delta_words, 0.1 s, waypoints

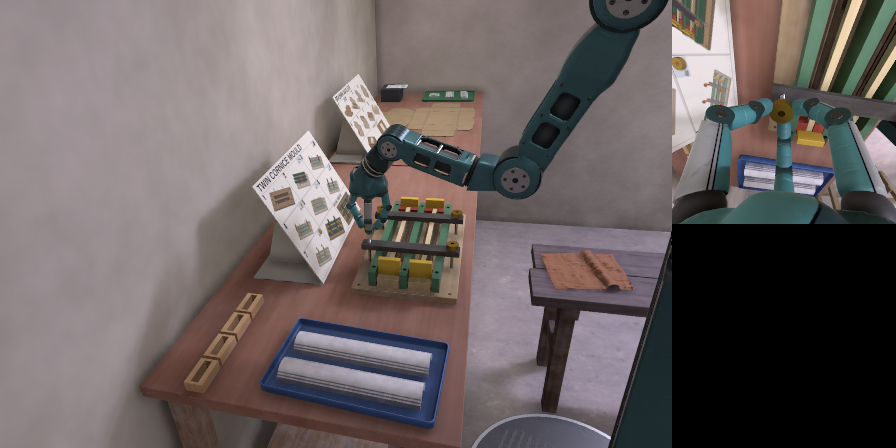R 41 577 1053, -2 100 2, 80 3 -60, 23, tips 0 -24 152, 16 9 153, -14 8 153. Base. Camera 701, -4 47 88, 100 8 0

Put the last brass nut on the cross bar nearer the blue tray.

R down 19 tipaway 0 close 14t500508497i492495496m506496497 B500500500
